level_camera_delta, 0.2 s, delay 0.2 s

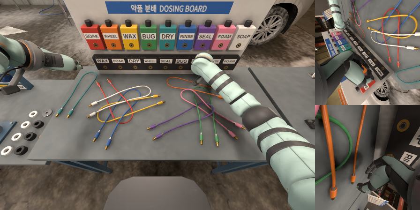R 327 443 469, 75 59 -28, 14 27 95, 19, tips 13 12 104, 16 47 92, 4 39 90. L -300 248 340, -41 59 69, -91 -27 -31, 0, tips 15 -31 90, 15 -47 91, 5 -36 63. Base. Head 0 45. Camera 1327, 0 81 58, 100 0 0

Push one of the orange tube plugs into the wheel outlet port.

R501502499500500500503t500500500i499500500m499506510 L500500500t499501500i500500500m500500500 B500500500
